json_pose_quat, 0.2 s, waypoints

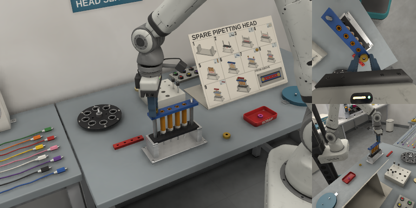R 507 -99 172, 0 0 -100, -18 98 0, 32. Base. Camera 234 622 665, 29 -80 -52, -95 -31 -6
{"arm": {"position": [0.507, -0.099, 0.172], "rotation": [0.002, -0.092, 0.996, 0.000], "gripper": 0.032}, "base": [0.000, 0.000, 0.000]}

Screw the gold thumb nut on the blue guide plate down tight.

{"arm": {"position": [0.506, -0.099, 0.172], "rotation": [0.002, -0.333, 0.943, 0.000]}}
